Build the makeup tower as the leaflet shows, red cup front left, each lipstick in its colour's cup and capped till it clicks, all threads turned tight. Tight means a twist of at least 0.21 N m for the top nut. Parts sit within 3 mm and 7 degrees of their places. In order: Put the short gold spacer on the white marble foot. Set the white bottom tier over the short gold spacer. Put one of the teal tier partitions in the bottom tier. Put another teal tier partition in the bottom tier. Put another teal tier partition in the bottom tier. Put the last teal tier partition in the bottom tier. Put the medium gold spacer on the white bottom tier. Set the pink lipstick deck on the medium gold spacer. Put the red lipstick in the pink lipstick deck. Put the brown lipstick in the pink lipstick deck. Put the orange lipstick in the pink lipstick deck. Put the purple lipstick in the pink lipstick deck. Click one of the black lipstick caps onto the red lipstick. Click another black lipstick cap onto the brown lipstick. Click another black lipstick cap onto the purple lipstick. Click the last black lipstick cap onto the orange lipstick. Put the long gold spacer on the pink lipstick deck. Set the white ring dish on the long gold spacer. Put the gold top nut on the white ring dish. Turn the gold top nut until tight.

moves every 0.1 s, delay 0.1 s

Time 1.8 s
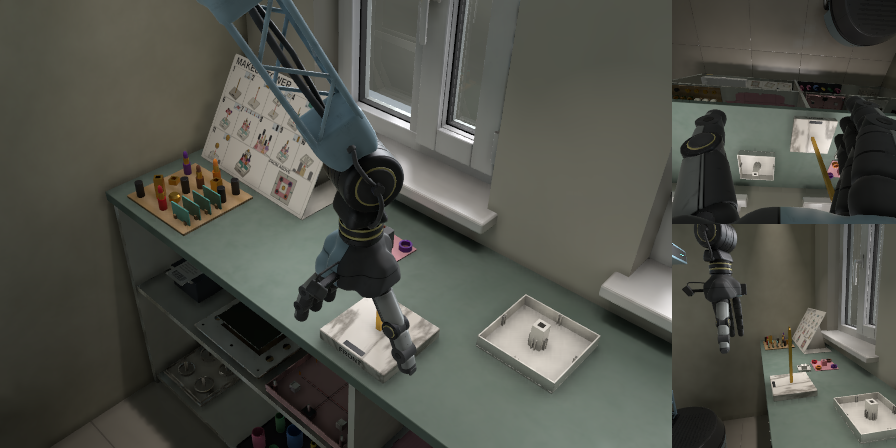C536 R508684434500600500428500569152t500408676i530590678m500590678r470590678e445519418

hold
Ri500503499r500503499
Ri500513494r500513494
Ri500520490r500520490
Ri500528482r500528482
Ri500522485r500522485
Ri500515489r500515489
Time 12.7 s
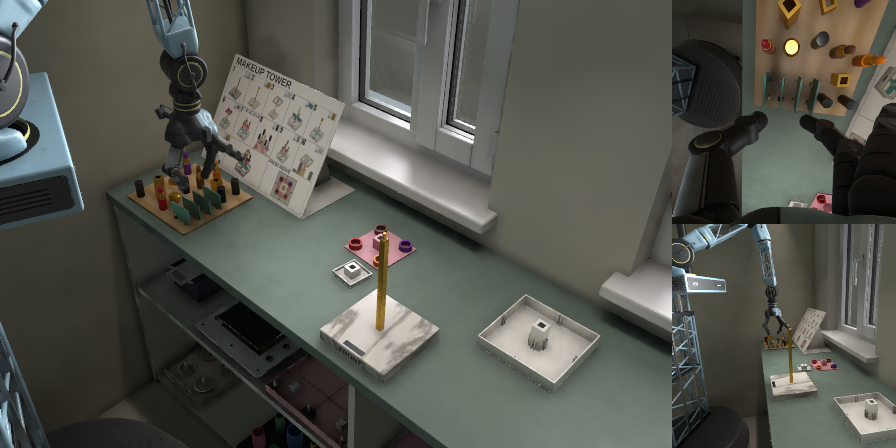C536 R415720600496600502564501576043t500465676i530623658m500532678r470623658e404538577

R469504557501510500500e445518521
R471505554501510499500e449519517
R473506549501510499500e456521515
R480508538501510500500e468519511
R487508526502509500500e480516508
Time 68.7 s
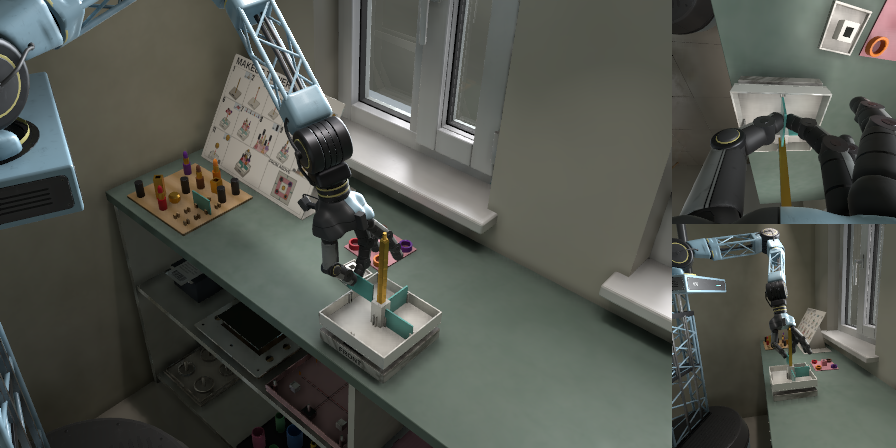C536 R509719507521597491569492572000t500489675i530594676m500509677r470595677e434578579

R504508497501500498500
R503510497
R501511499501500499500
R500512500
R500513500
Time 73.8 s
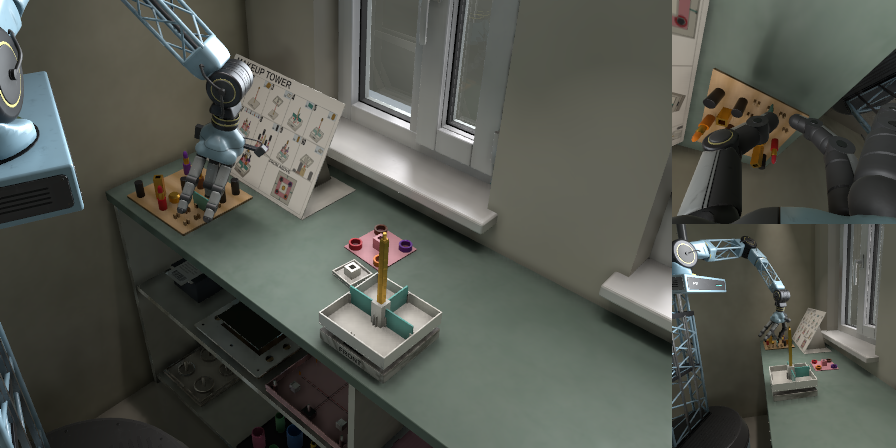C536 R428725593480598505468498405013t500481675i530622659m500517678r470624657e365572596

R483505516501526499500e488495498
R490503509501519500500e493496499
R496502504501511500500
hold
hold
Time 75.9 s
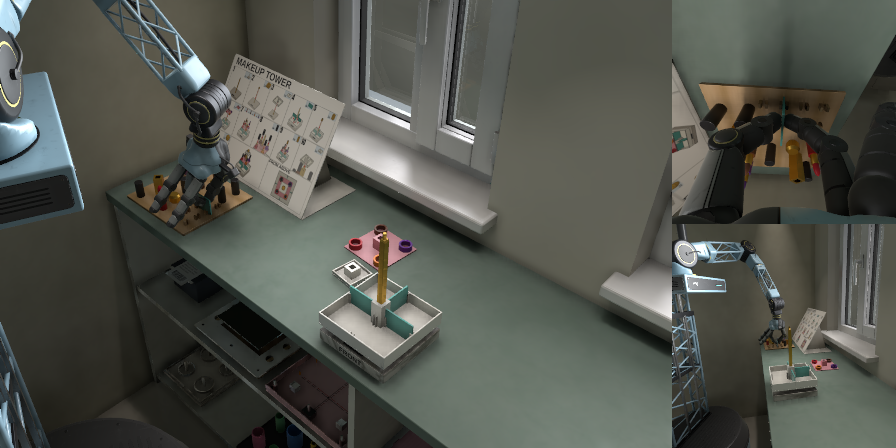C536 R420738601485598514432500427000t500487675i530620661m500508677r470622659e362578598

R514479479500513501500i500491506r500492506e509482497
R523479464499518501500i500493505r500492506e519484497
R530480453499519501500i500492505r500492505e529486497
R535481449499519501500i500492505r500492505e535488497
R536484446499518501500r500492505e541492496
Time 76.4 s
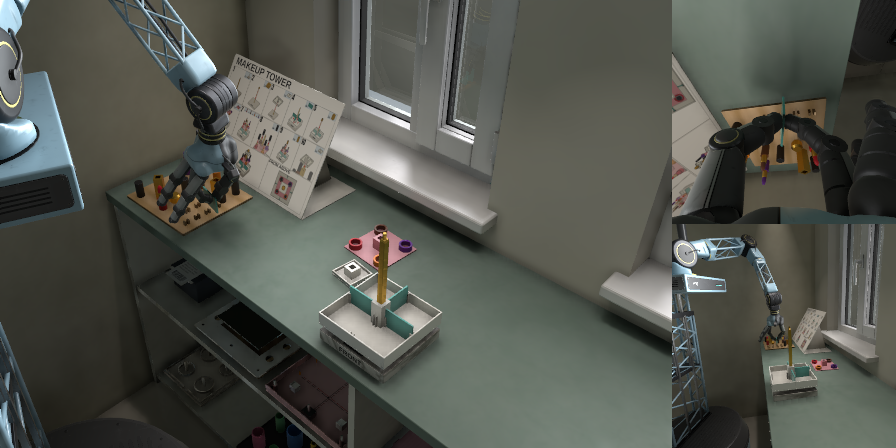C536 R429728588488598517416499446000t500488675i530609669m500508677r470610668e369569596

R536486447500518501500i500495503r500492505e544495495
R537486446500517501500i500496502r500493504e546497494
R537487446499517501500e548499492
R537488446499517501500e550500490
R537489446499517501500i500497501r500498501e551501488
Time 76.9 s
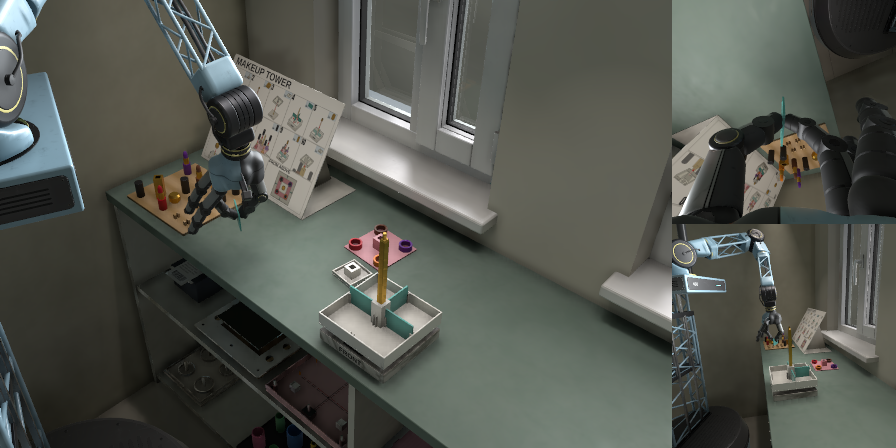C536 R448720559492598520403497475000t500488675i530601674m500508677r470600674e392567593

R538489446500516501500e554502485
R537490446500516501500e554503482
R538492446499517501500i500496501r500498500e554504479
R538493447499517501500e553504476
R539493447500517501500e553505473
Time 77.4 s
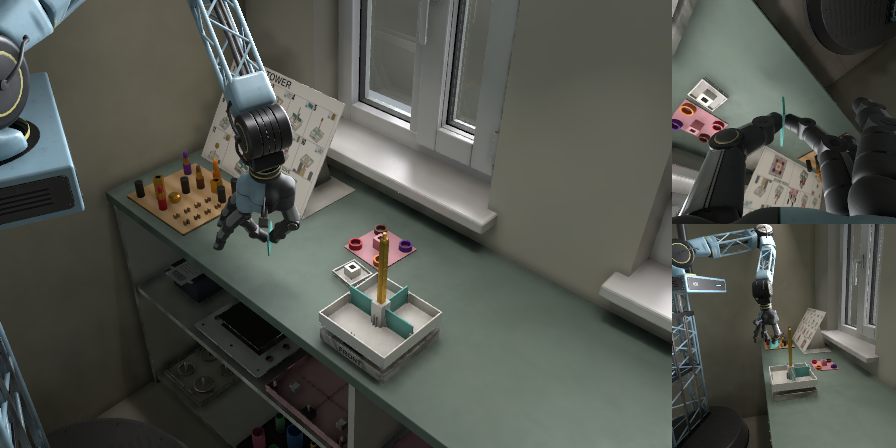C536 R467715531496598521400495506000t500488675i530597675m500508677r470598675e420568584

R539494447500517501500r500498501e551506471
R540495447500517500500e550506468
R540496448500518500500e548507465
R542499449500519501500e546509464
R542502451500520501500e543511463
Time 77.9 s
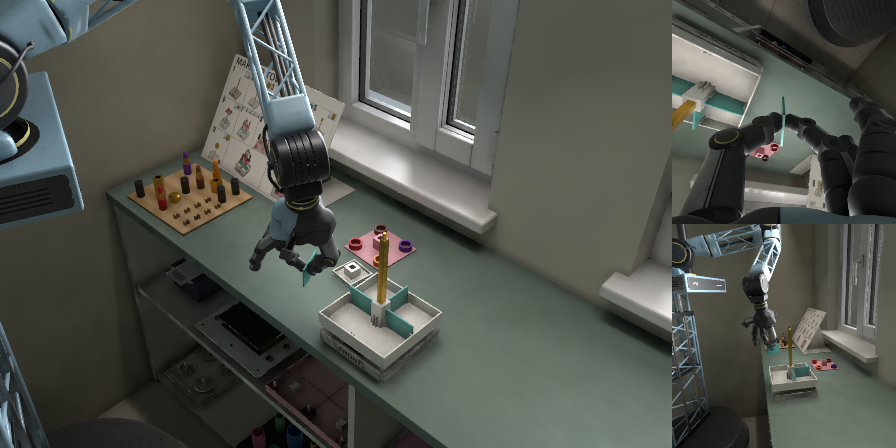C536 R488712503502598522407493537000t500488675i530594676m500508677r470595676e447570567

R540507456500520500500e537513467
R536511465500519500500e530515471
R527514480500516500500e520516481
R518515493500511500500
R508509500500506499500
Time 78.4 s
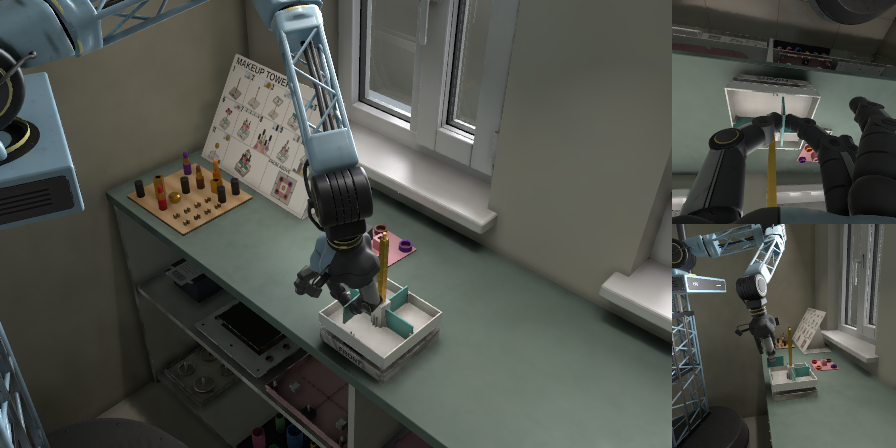C536 R507716483507597522425491565000t500488675i530594676m500508677r470594676e465577551

hold
hold
hold
hold
R501504503498500499500
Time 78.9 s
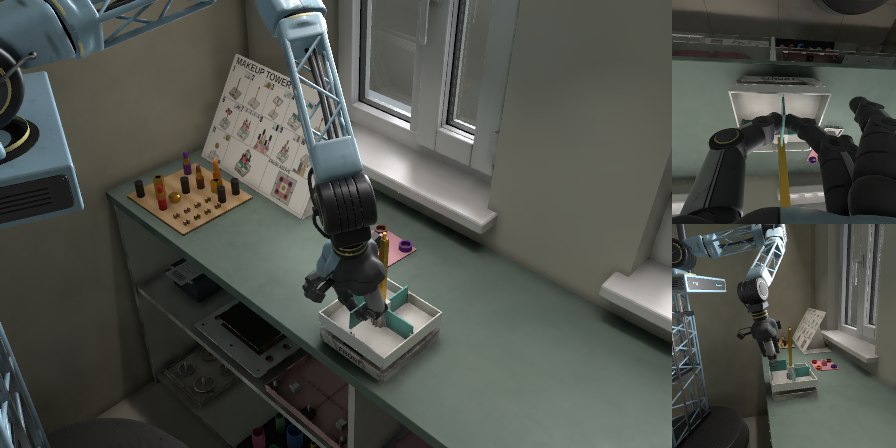C536 R509719483508597521429491569000t500488675i530594676m500508677r470594676e466579550

R502508505498500498500
R501511505498500498500
R501511502
R500512500e501512501
R500513500e502513500
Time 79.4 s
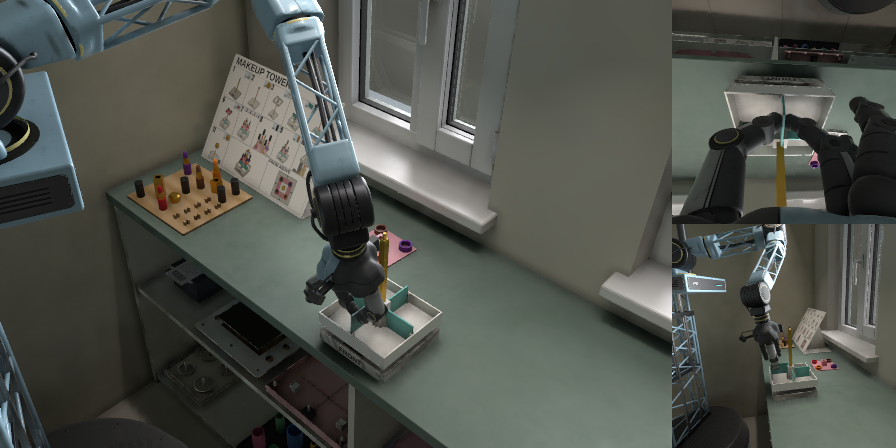C536 R510723484510598519428494570000t500488675i530594676m500508677r470594676e465581552

R499514500e503513499
R500513499e503510499
R500508499
hold
hold
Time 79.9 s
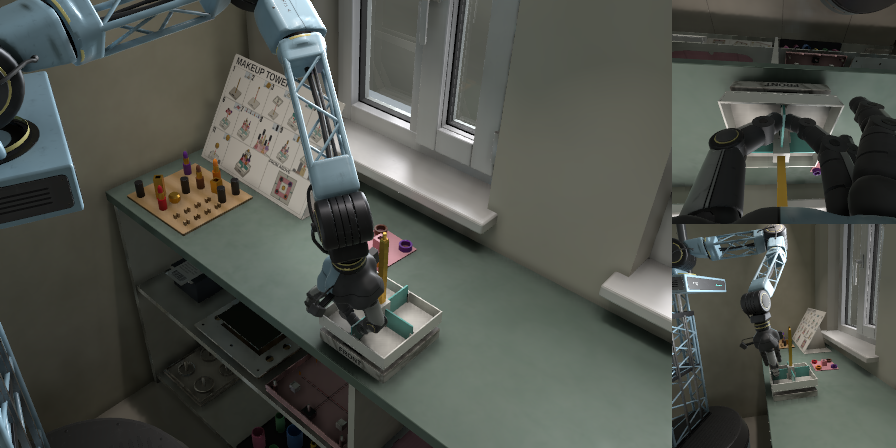C536 R510729484511598519428494570000t500488675i530594676m500508677r470594676e467587552

hold
Rt500512495m500481491
R500499500t500504499m500494498
R500500500t500499500m500501500
R500501500
Rt500499499m500500499
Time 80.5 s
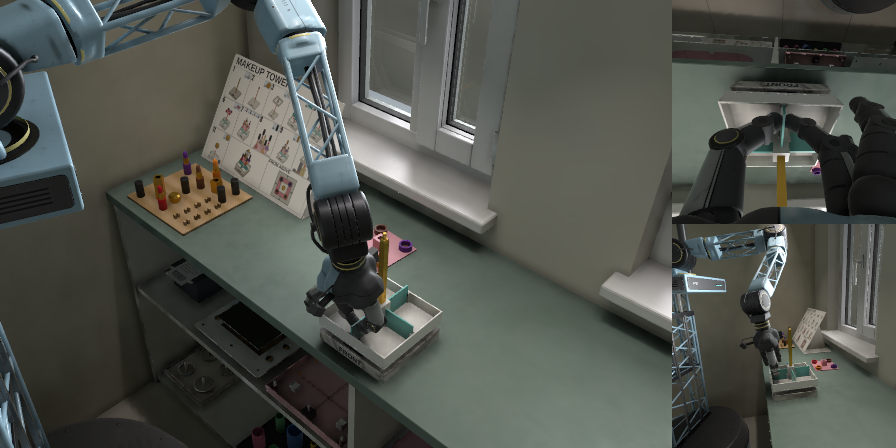C536 R510729484511598519428495570000t500487675i530594676m500509678r470594676e467587552

Rm500500499
Rt500496500i500502499m500503500r500502499
Rt500492500i500513494m500509500r500513494
Rt500491501i500517491m500510501r500517491
Rt500495501i500521488m500506501r500520487
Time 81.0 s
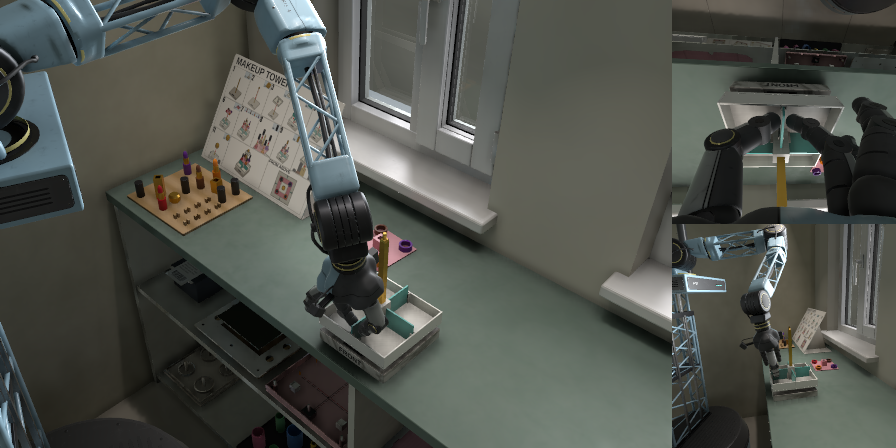C536 R510729484511598519428495570009t500482675i530600673m500515677r470601674e467587552

Rt500499501i500518488r500518487
Ri500513490r500514490
Ri500508493r500509493
R500498500
R500489500r500501499
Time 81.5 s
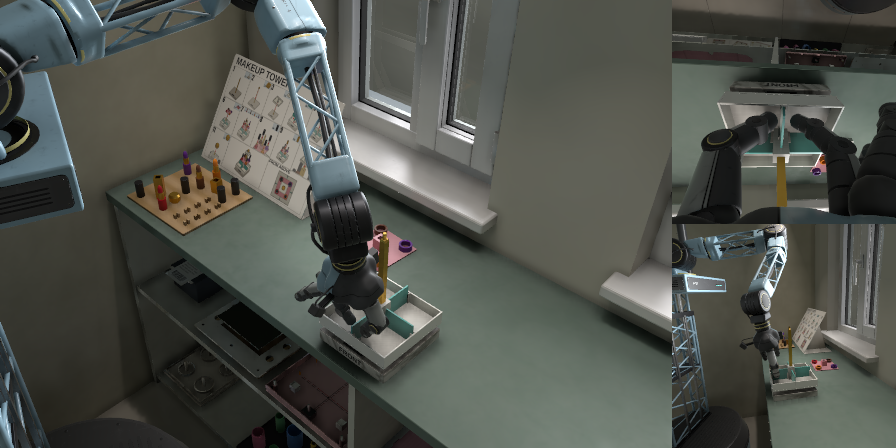C536 R510729484511598519428494570016t500479676i530622659m500519678r470623659e467587552

R499477501t500498500i500502499m500501500r500502498e494483503
R496464506t500495500m500505500r500503497e487472508
R492458514t500491500m500508500e480465513
R482467530t500492500m500508500e470466522
R472483545500499500500e461474531
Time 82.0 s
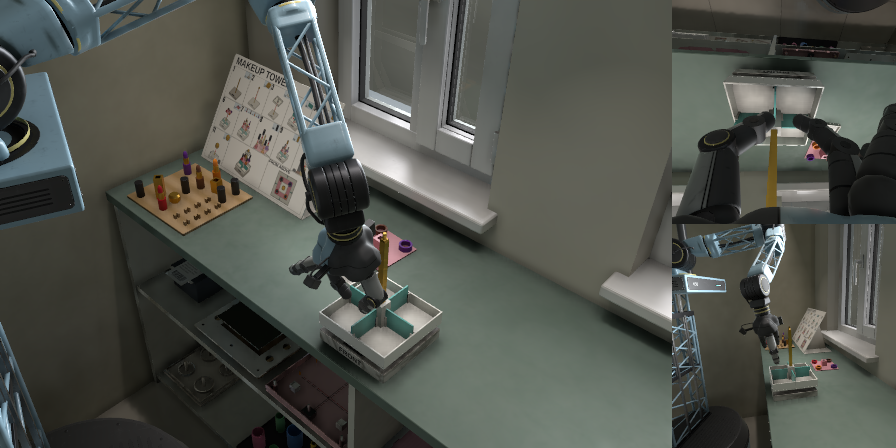C536 R508713488511598519428495570026t500474676i530625657m500524678r470622659e461576555

R467494554500497500500e457482534
R465498555501495500500e456485533
R465501553501492499500e457489529
R466503553502488499500e458492527
R466504554502485499500e459494524
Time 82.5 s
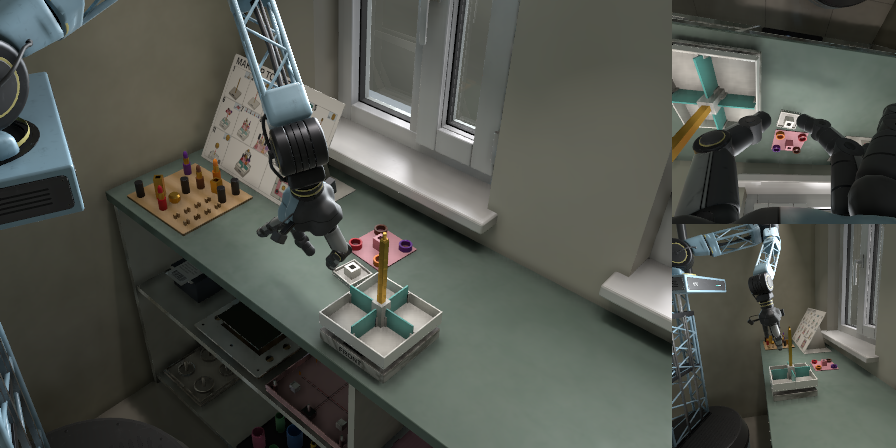C536 R490711516511597520422495563034t500470676i530625657m500528678r470622659e440566572

R466505554503483499500e460496522
R467505553504482499500e462498520
R467506553504481499500e463500518
R467507553504479498500e462500517
R466507553504478499500e463502515
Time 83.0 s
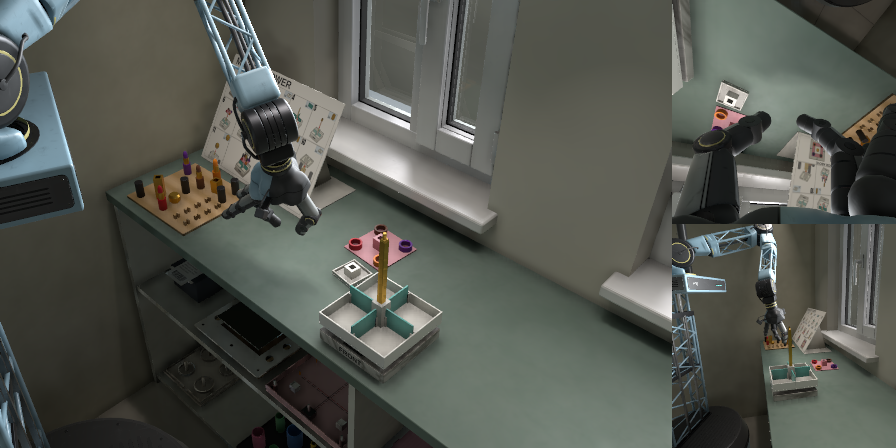C536 R473714544505596528406495534034t500470676i530625657m500528678r470622659e418564584

R467507553504477499500e465503513
R467508553505477500500e468503511
R468509553505476500500e470505510
R468508553505475500500e473506508
R467508554505474501500e476506507
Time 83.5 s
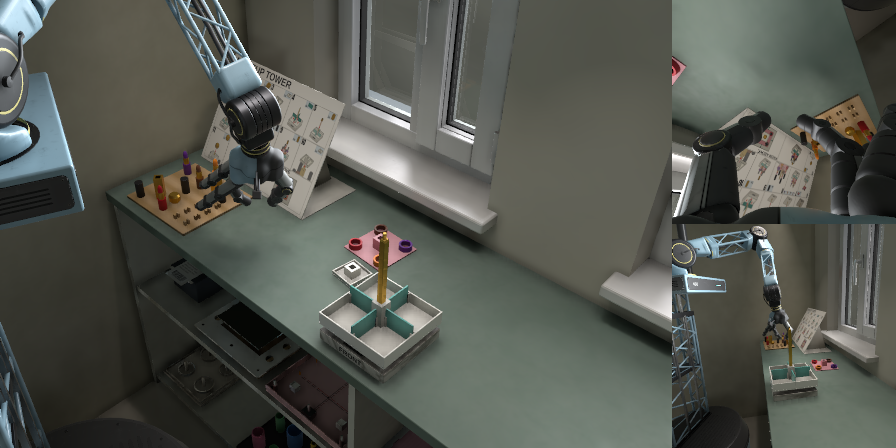C536 R457718570495594534400496497034t500470676i530625657m500528678r470622659e400566591

R467509553505474502500e478508507
R468510553505474502500e479511507
R468510554506474502500e482512506
R468510554506473503500e484514506
R469510553505473503500e488514505
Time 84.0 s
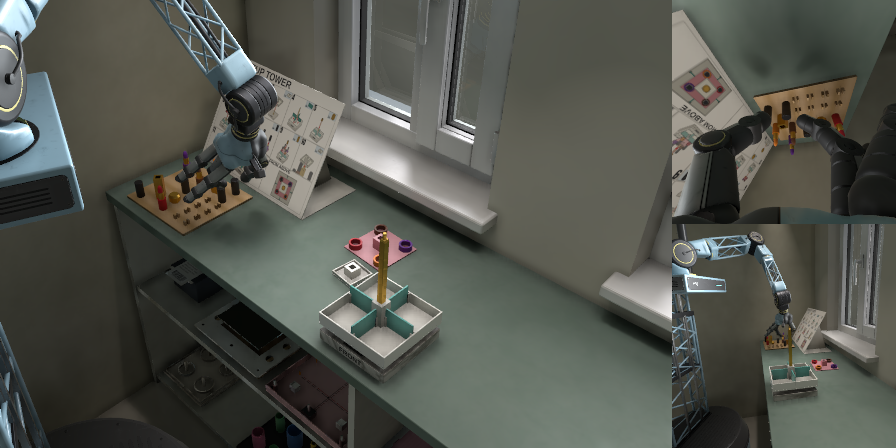C536 R438723601474590535416496446034t500470676i530625657m500528678r470622659e387570595

R472509548504475503500e489516505
R476509541503478503500e491518505
R482507531503483503500e495516504
R488505521502489502500
R494502510501495501500
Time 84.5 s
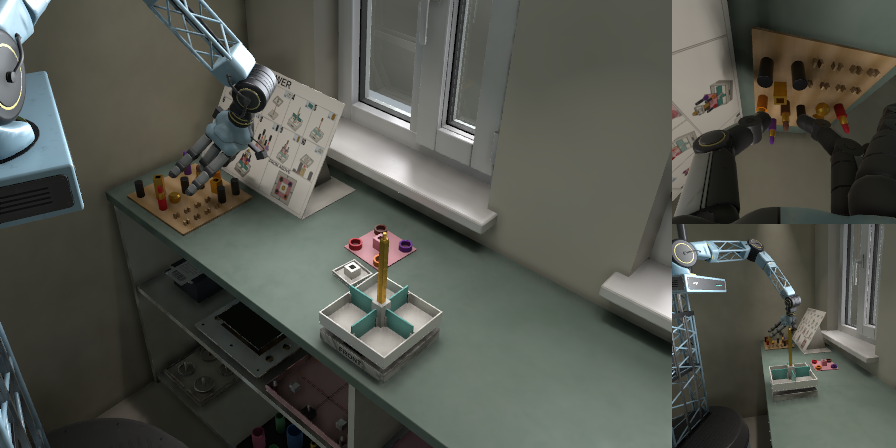C536 R425728623457586525444496417034t500470676i530625657m500528678r470622659e381579597

R498500503
R500500500
hold
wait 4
R500499499
hold
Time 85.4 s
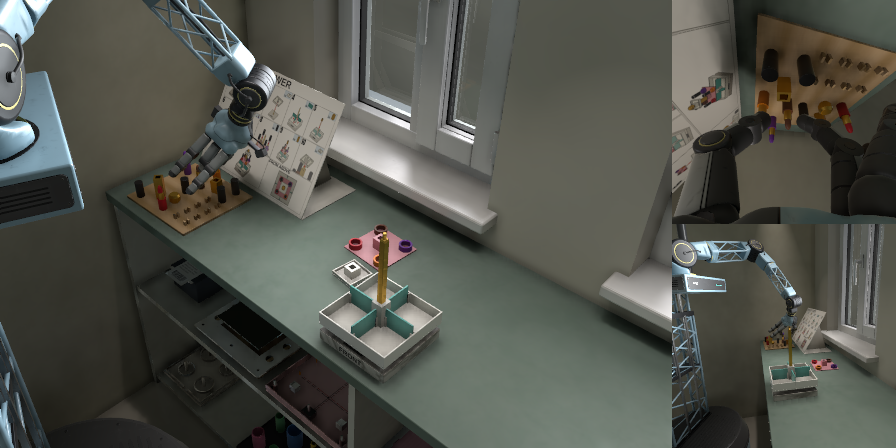C536 R424728625456586525446496416034t500470676i530625657m500528678r470622659e381580598

hold
hold
R501509499
R501518499
R500525499e506519502
R500525500t500502500m500498500r500503497e505520502
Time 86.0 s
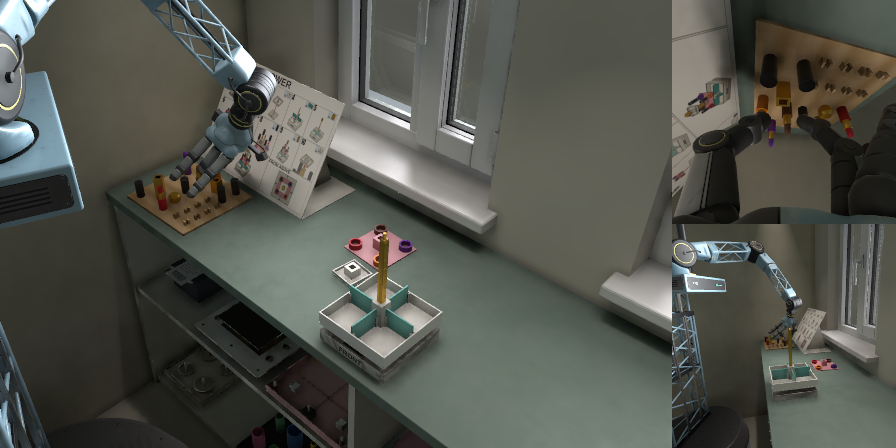C536 R425731624456586525446496416034t500470676i530625657m500528678r470622659e383582598

R500520499t500505500m500494500e503519502
R501514499
R500508500t500505500m500494500r500503497
R500503500t500505500m500494500
Rt500505500m500494500
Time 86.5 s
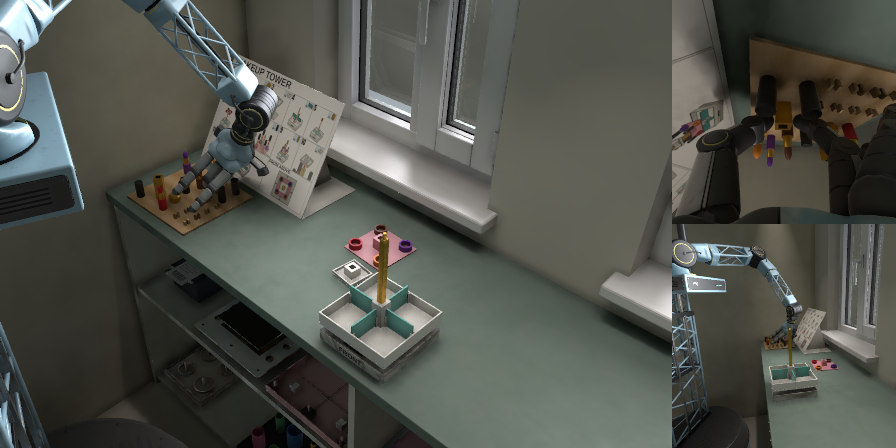C536 R424741624455586525446496416024t500474676i530625657m500522678r470621660e385590599

Rt500505500m500494500
R500500500t500502499m500496498
Rt500505498i500497502m500491496r500501499
Rt500508497i500493506m500486494r500497502
Rt500510496i500493506m500485494r500493505
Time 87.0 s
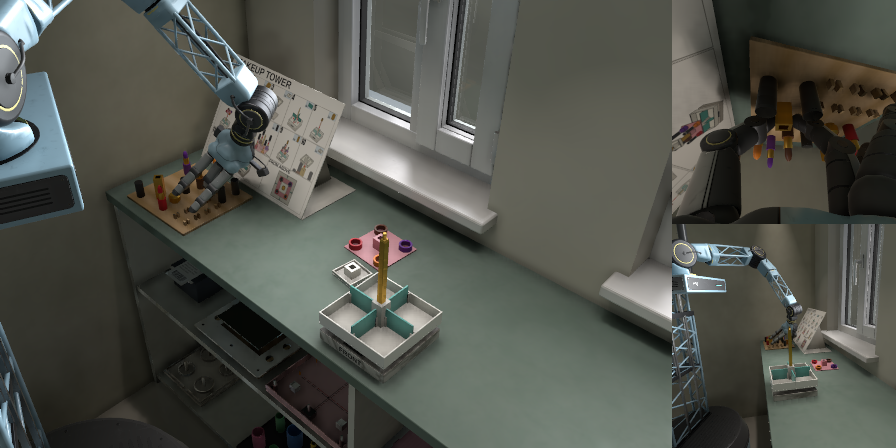C536 R424741624456586525446496416018t500477676i530624657m500519678r470621661e385590599

R500493499i500492506r500493506
R500483499i500492506r500495503
R504471496i500492506r500498501e495478498
R509462488500501500500i500492505r500497502e497471496
R518459477i500492505m500485494r500493504e505469494
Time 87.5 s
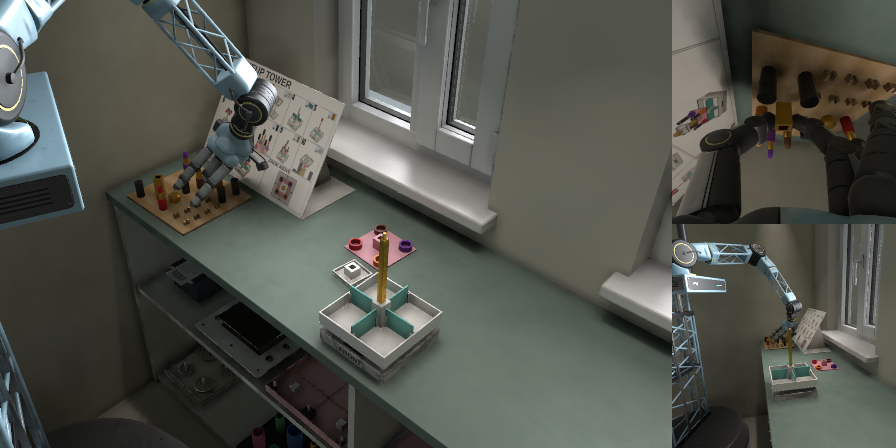C536 R425735624456586525445496416016t500478675i530613666m500518678r470609669e384585598

R526461465500501501500i500492505e516470492
R533465458500501501500i500492505r500496502e521476492
R535468455500502501500i500492504r500496502e525479491
R536471454i500495502r500496502e528481490
R537473452499501500500e528484490
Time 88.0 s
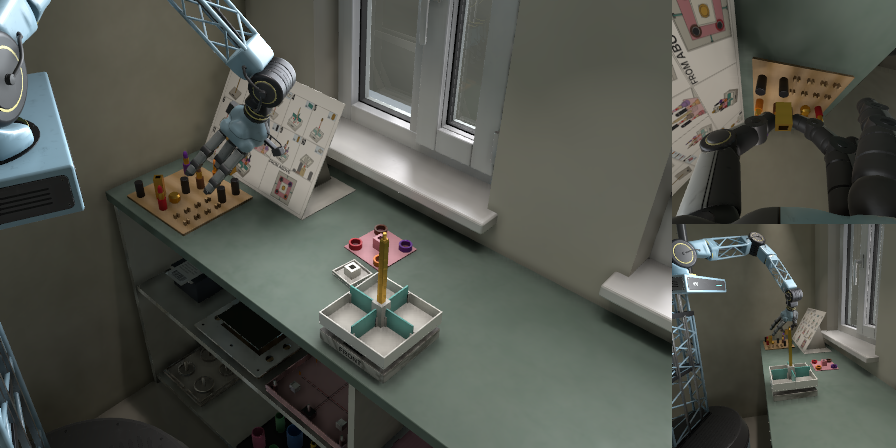C536 R438715606457586527443497418016t500478675i530601674m500518678r470603673e391570594

R537474452499502500500i500496501r500496502e530487489
R537474452e531488488
R537475452500502501500e533490487
R538477451e535492486
R538477452500502501500e535493485
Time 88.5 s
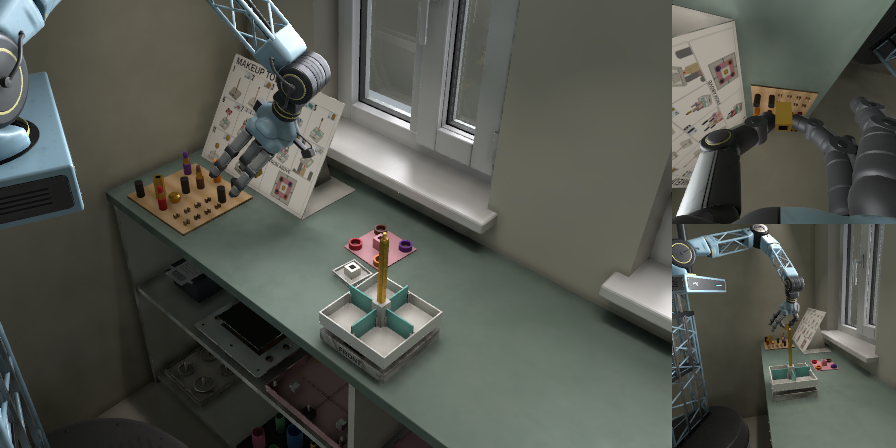C536 R457701581458586528440497420016t500478675i530594676m500518678r470598675e406563588

R538477451499502500500e536494483
R537479451499502500500r500498500e536495482
R537479451e537496480
R538480451500502500500e538498478
R538480451500502500500r500499500e538498476
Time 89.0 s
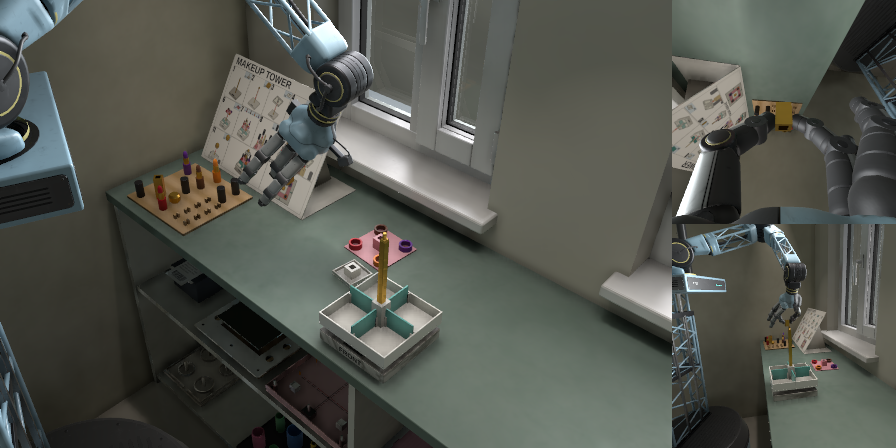C536 R477690555459586530437497422016t500478675i530594676m500518678r470595676e425559578

R538480450500502500500e538500475
R538481450500502500500e538500473
R538482450499502501500e537501472
R539483450499502500500e537503470
R539483450500502500500e537504468
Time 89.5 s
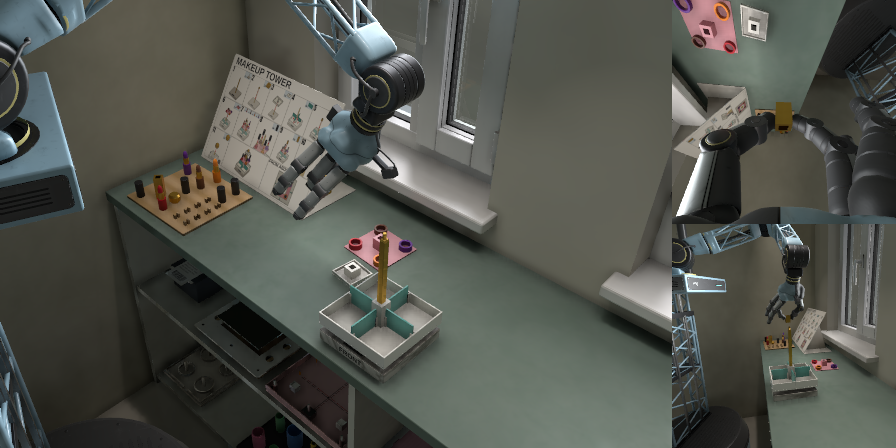C536 R497679528460586531434496425016t500478675i530594676m500518678r470594676e445559564

R538484450500502500500e537505465
R538487451500502500500e535507465
R536490454500502500500e532507465
R529494462500502500500e527508469
R521500472e520508477
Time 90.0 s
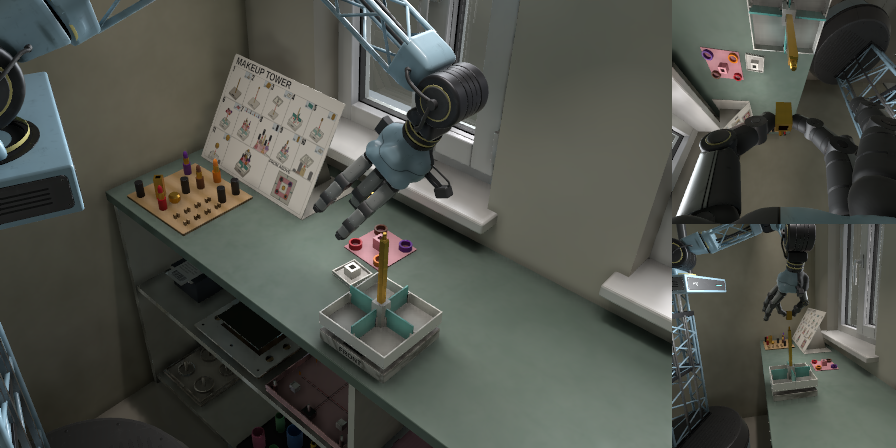C536 R517672502460586532432496427016t500478675i530594676m500518678r470594676e464562546

R512503484e512507487
R505503493
hold
hold
hold
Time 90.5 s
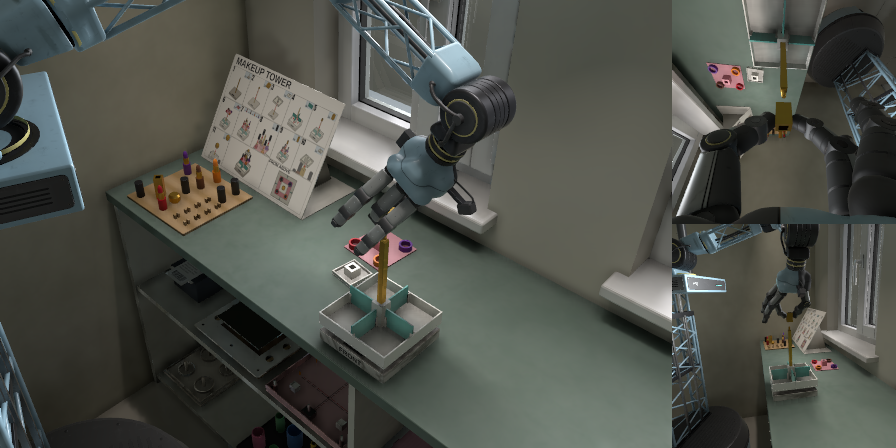C536 R523672494461586533431496428016t500478675i530594676m500518678r470594676e470565539

R499506500
R498513499
R499517499
R500516499
R500516500e502511502
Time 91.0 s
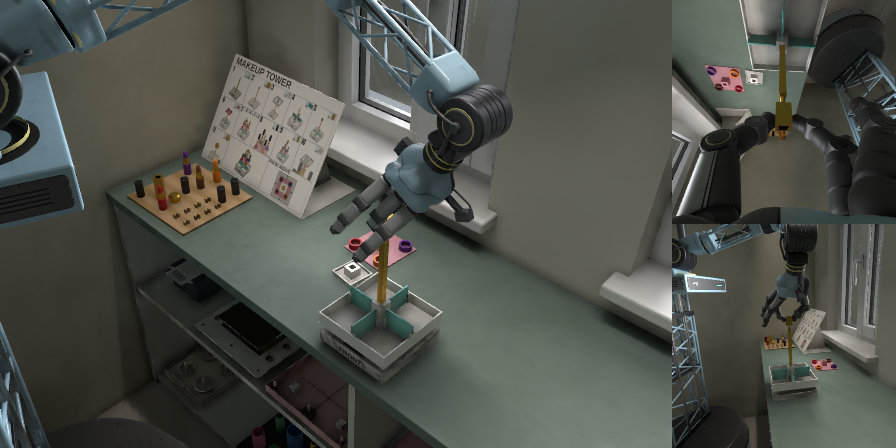C536 R522677494461586533431496428016t500478675i530594676m500518678r470594676e470567539

R500516500e502513503
R500520500
R500526500
R499534500
R499541500499500499500e507526499
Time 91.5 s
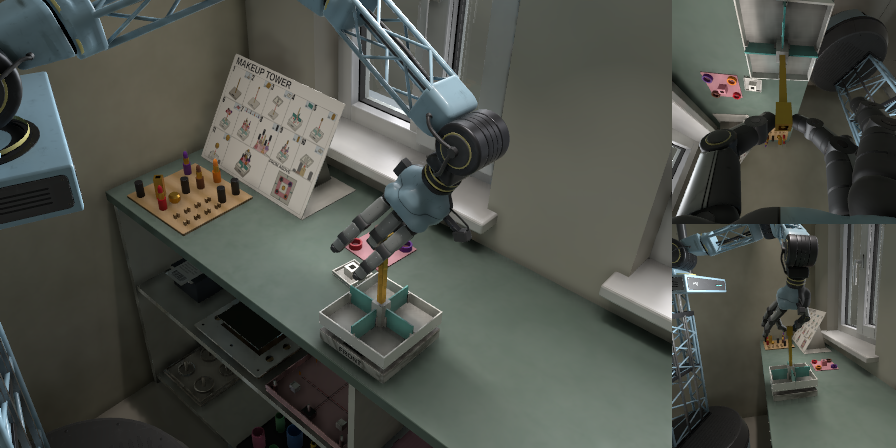C536 R522687494461586533431496428016t500478675i530594676m500518678r470594676e473574539

R500545500e507530499
R500545499e507531498
R500541499e507528496
R499537500e506526496
R500528500
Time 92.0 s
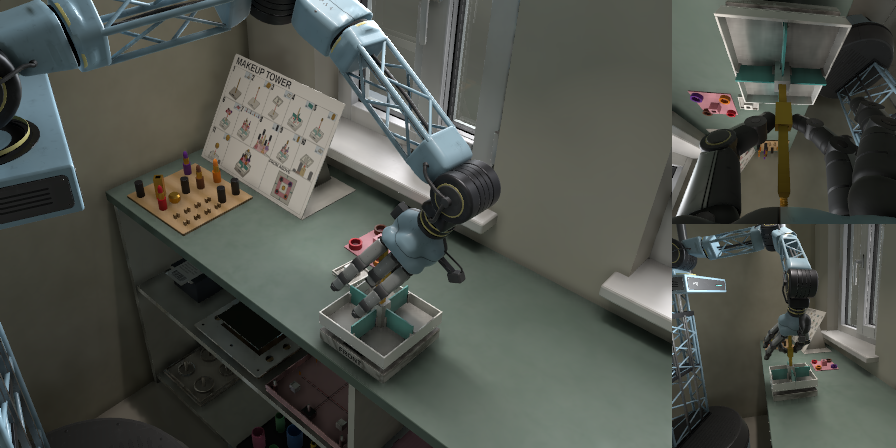C536 R522707494461586532431496427016t500478675i530594676m500518678r470594676e477588537

R499519500
R500508500
R500503500
R500501500500500500500
hold
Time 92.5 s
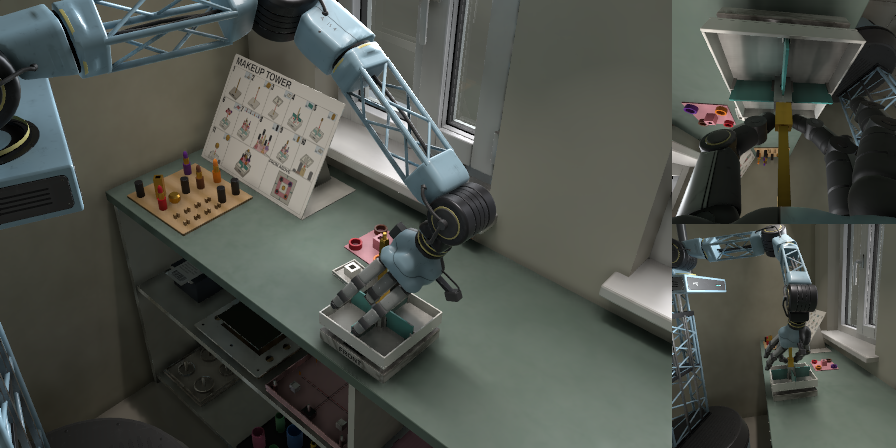C536 R522718494461586532431496428016t500478675i530594676m500518678r470594676e478594536

Rt500507498m500489496
Rt500502499m500496499
R500500500t500499500m500501500
hold
R500501500t500499500
R499501500t500499500m500501500
Rt500497500i500502499m500503500r500502499
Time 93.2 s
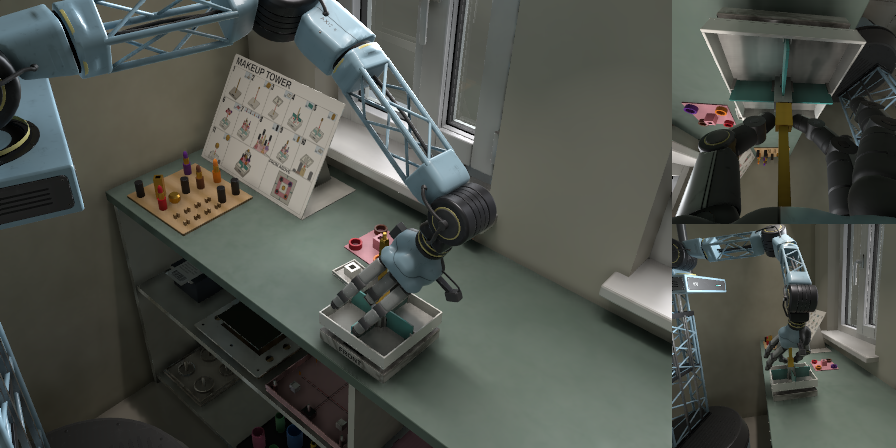C536 R522718494461586532431496427020t500477675i530594676m500520678r470594676e478594536

Rt500492500i500511495m500508500r500511495
Rt500491500i500516491m500507500r500516491
Rt500495500i500521488r500521488
Rt500499500i500519487r500519487
R500493500i500514490r500514490
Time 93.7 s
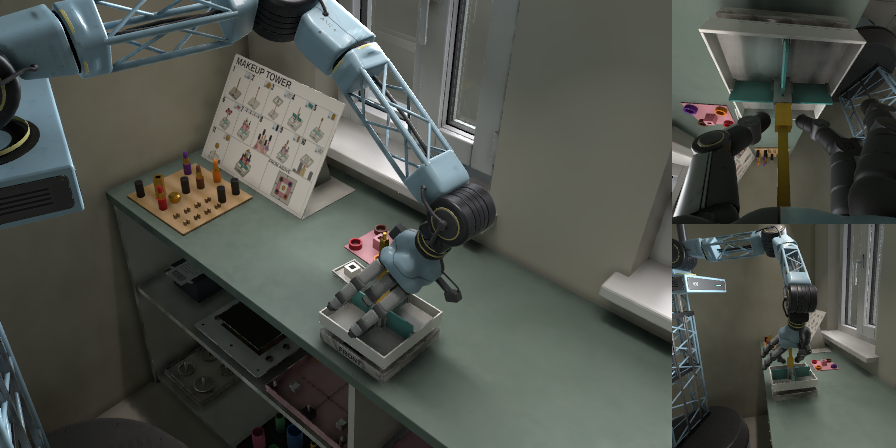C536 R522718494461586532431496427035t500469676i530609668m500527678r470609668e478594536

R500482500i500508493m500501500r500508493
R500468500t500498500i500505496m500503500r500505496e495479505
R500458500t500498500e493476507
R500454500e491471507
R499452501e491468505
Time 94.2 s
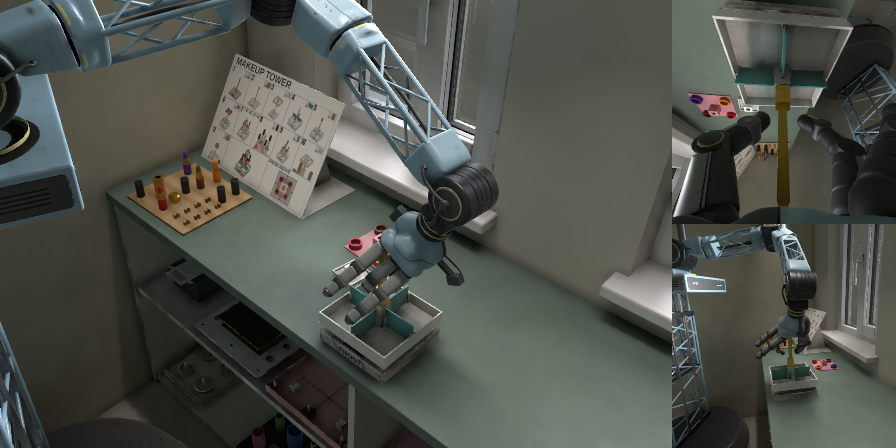C536 R522707494461586532431496428037t500468676i530624657m500529678r470625657e476586538

R495452506e488468508
R490453514e483467513
R482464528500497501500e475471523
R475479543499494500500e468478533
R475500554498487499500e464492541
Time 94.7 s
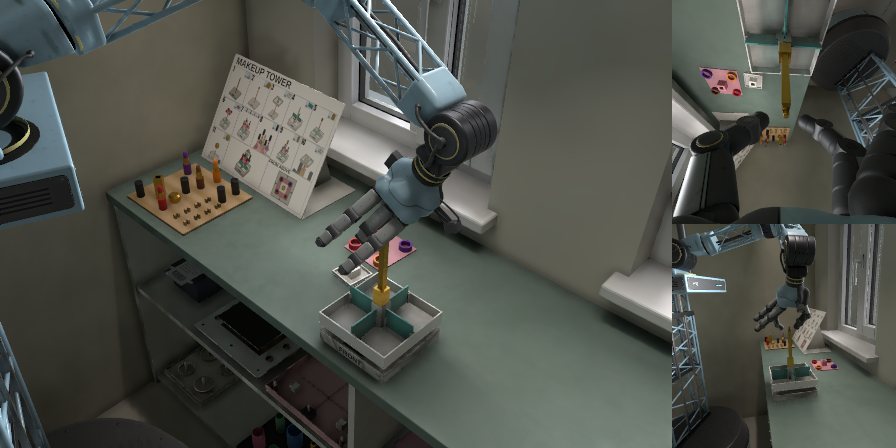C536 R518683500462587532432496427039t500468676i530625657m500530678r470625657e467569545

R480517558498479497500e464506543
R488530556497472496500e466517541
R494536554497469494500e467524539
R499538552498467493500
R503541550499467493500
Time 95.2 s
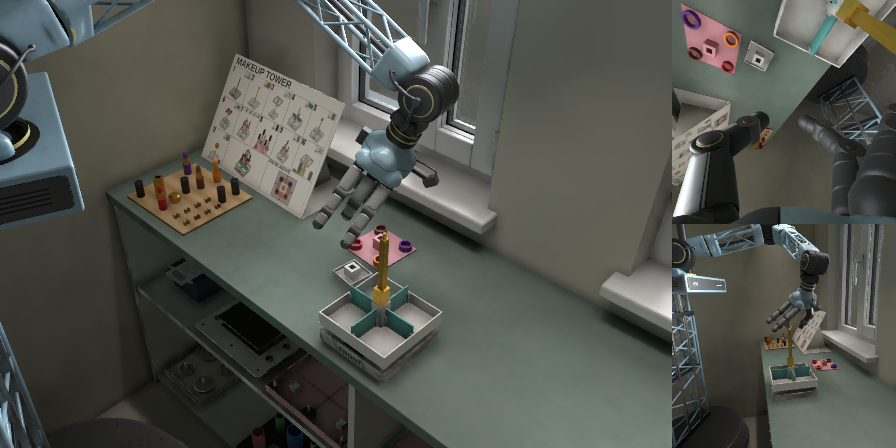C536 R510692528458590512465496406039t500468676i530625657m500530678r470625657e449572566

R509542546499466492500e476530525
R512543544500466492500e478533522
R515543543502467492500e483534517
R519544541503467492500
R521541535503469493500
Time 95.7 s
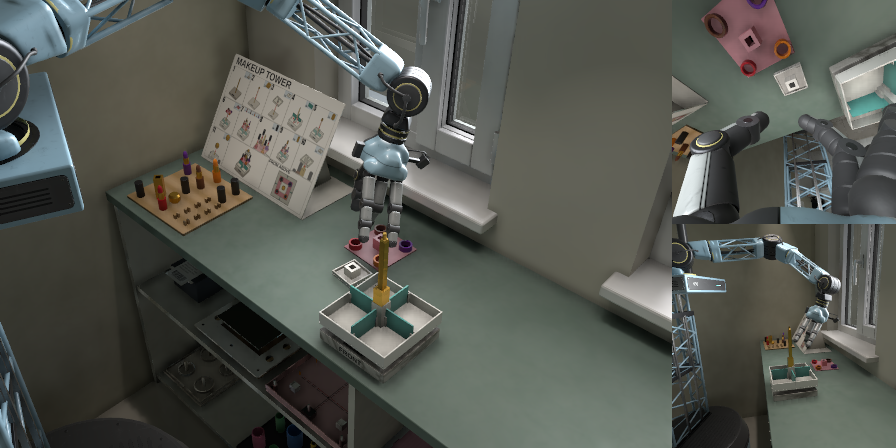C536 R515714552470595488525496403039t500468676i530625657m500530678r470625657e438589578

R521537530503473493500
R519528522504479494500
R515521515503485496500e502516500
R510512508502492498500e502510499
Re500504500
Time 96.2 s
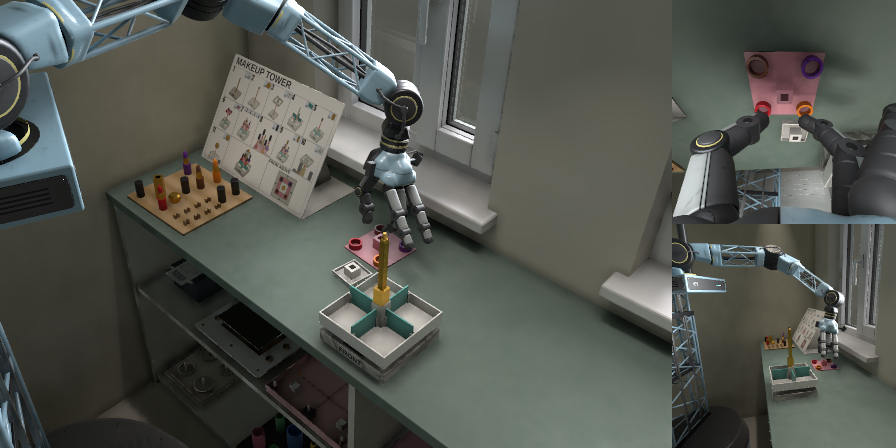C536 R525731566485597483565496424039t500468676i530624657m500530678r470625657e438602579

hold
hold
R501501499
R502507499
R502513499
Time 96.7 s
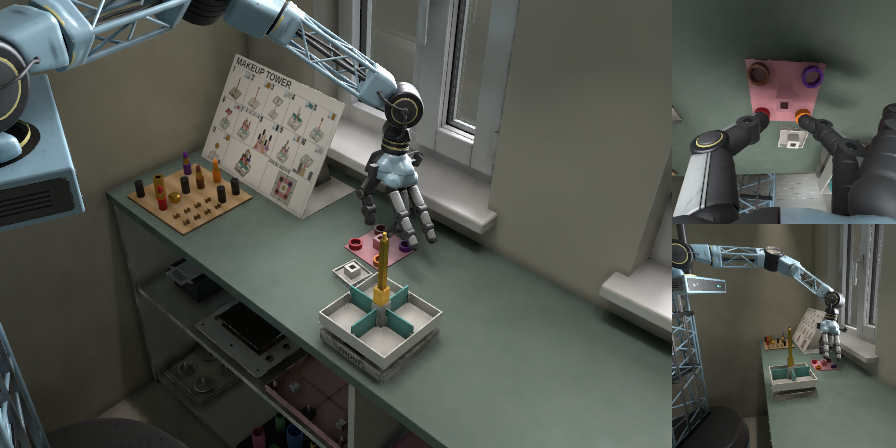C536 R526733567486598483567497425039t500468676i530624657m500530678r470625657e438603579

R501517499
R500518500t500501500m500498500
R500515500t500505500m500495500
R500511499
R500506499m500495500
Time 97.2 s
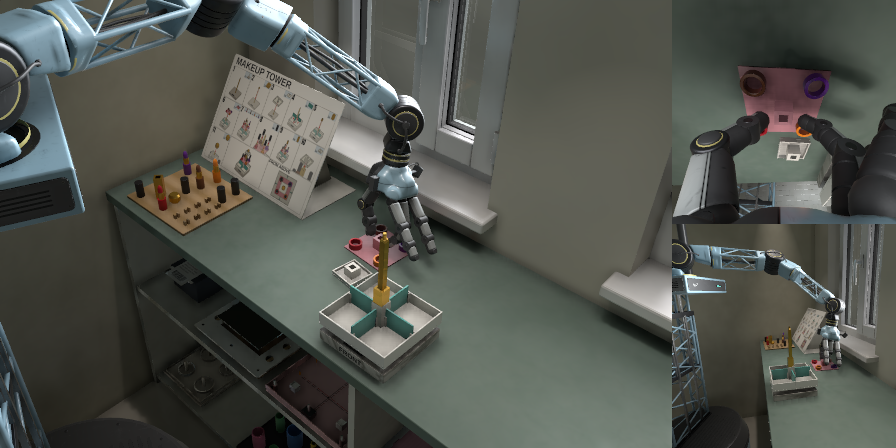C536 R526741567486598483566497425037t500468676i530624657m500529678r470625657e440609578

R500502500t500504500m500495500
Rt500504500m500495500
Rt500504500m500495500
Rt500504500m500495500
R500500500t500501500m500499500
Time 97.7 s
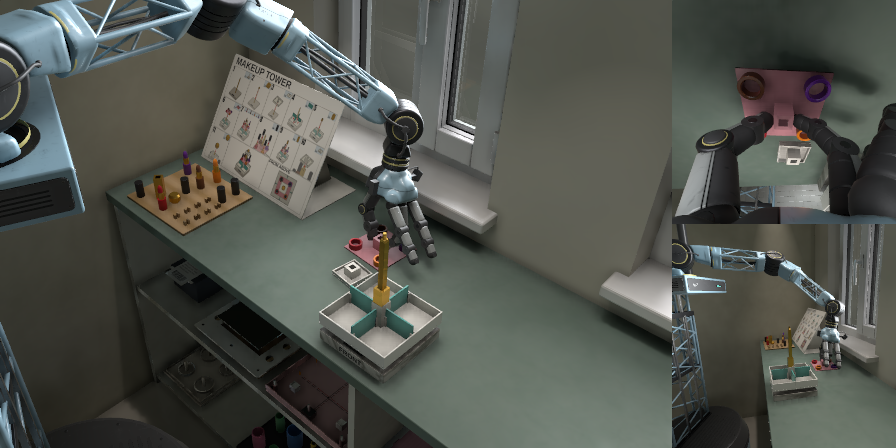C536 R526742567486598483566497425024t500474676i530624657m500522678r470625657e440609577

R500498500t500507498i500497503m500488496r500498502
R500490500t500514495i500493506m500477490r500495505e495496503
R500478500t500520492i500493506m500470485r500491508
R500463500i500492506m500472486r500491507
R500451499t500520492i500492506m500471487r500492506
R500443499500500500500i500492506r500492506e489462506
